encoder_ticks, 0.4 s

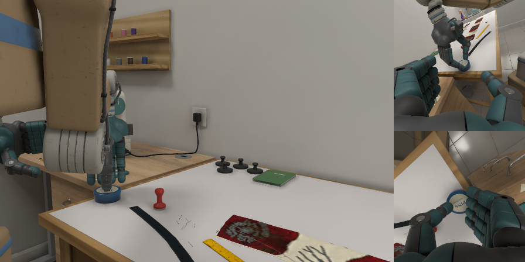R joints 11 -6 104 -7 -114 -9, 431 -189 821, 0 -1 -100, 98 19 0, 31, tips 0 -29 180, 43 28 183, 14 28 183, -14 28 183, -43 28 183. L joints 32 5 49 81 -99 -39, 484 -16 877, -28 -93 -24, -84 36 -40, 109, tips 0 69 181, 43 -66 184, 14 -66 184, -14 -66 184, -43 -66 184. Torso joints 579. Camera -464 -364 1098, 98 -9 -16, -9 -100 1
2174,1977,3236,1971,748,1944,31,0,-29,180,43,28,183,14,28,183,-14,28,183,-43,28,183,2410,2108,2602,2972,927,1610,109,0,69,181,43,-66,184,14,-66,184,-14,-66,184,-43,-66,184,579

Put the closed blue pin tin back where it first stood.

2175,1981,3235,1974,749,1945,34,0,-31,180,43,28,183,14,28,183,-14,28,183,-43,28,183,2411,2108,2600,2972,927,1609,110,0,70,181,43,-66,184,14,-66,184,-14,-66,184,-43,-66,184,579
